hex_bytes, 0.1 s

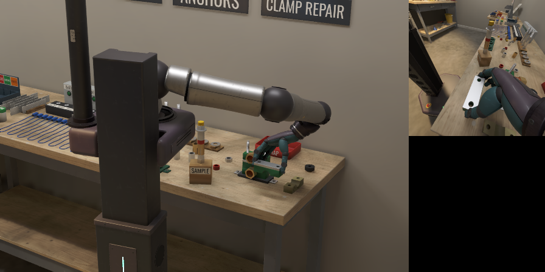R 216 863 1912, -26 87 -42, -85 0 52, 85, tips 15 -1 125, 21 99 125, 4 100 125, -13 92 122, -28 94 107. Base. Camera 969, 0 37 93, 100 0 0

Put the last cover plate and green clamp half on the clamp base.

80D844757800800800436800800800800800800800800800800800800800800800800800800
